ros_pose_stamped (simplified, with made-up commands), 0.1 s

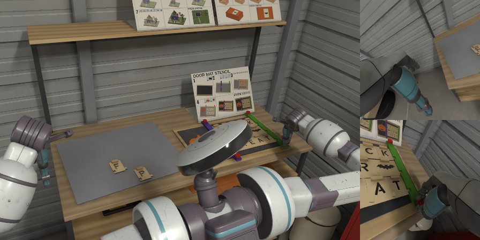R 526 -740 49, 1 0 -100, 63 -77 0, 14, tips 19 41 152, 31 74 153, 6 77 153. L 455 477 303, 0 1 -100, -97 -26 0, 119, tips 21 14 152, 30 -130 154, 6 -130 154. Base. Camera -449 439 1021, 75 -40 -53, -44 -90 6
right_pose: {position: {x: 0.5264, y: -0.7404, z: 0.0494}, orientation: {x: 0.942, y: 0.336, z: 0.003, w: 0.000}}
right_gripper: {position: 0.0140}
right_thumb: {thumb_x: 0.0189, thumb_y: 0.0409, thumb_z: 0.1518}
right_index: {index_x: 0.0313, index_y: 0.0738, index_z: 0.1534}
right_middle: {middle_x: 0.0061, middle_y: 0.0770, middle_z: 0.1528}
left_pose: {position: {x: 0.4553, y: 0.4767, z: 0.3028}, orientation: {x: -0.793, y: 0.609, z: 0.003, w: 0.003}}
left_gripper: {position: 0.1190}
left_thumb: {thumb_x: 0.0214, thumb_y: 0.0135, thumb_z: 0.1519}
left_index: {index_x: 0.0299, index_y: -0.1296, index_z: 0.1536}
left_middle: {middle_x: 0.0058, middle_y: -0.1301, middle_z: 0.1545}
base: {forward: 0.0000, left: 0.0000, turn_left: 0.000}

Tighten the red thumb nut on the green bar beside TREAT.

right_pose: {position: {x: 0.5252, y: -0.7423, z: 0.0485}, orientation: {x: 0.943, y: 0.332, z: -0.002, w: 0.001}}
right_gripper: {position: 0.0004}
right_thumb: {thumb_x: 0.0321, thumb_y: 0.0629, thumb_z: 0.1447}
right_index: {index_x: 0.0295, index_y: 0.0623, index_z: 0.1492}
right_middle: {middle_x: 0.0065, middle_y: 0.0701, middle_z: 0.1504}
left_pose: {position: {x: 0.4550, y: 0.4760, z: 0.3033}, orientation: {x: -0.793, y: 0.609, z: 0.003, w: 0.003}}
base: {forward: 0.0000, left: 0.0000, turn_left: 0.001}
